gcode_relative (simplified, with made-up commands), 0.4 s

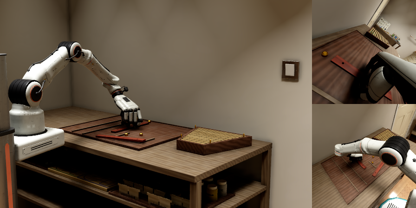R 737 -126 829, 0 -1 -100, -20 -98 1, 14, tips 25 42 155, 25 93 156, 9 62 105, -14 57 94, -30 55 85. Base. Camera -1377 -1425 1414, 87 47 -18, 47 -88 0

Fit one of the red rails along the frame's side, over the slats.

G91 G1 X0.1 Y-0.2 Z-0.7 A0.0 B0.0 C0.0 S13.0
M100 (thumb) -0.5 -2.3 -0.7
M100 (index) -0.2 -2.8 -0.7
M100 (middle) 0.0 0.0 -3.1
M100 (ring) 0.1 1.0 -3.2
M100 (little) -0.5 1.0 -1.9
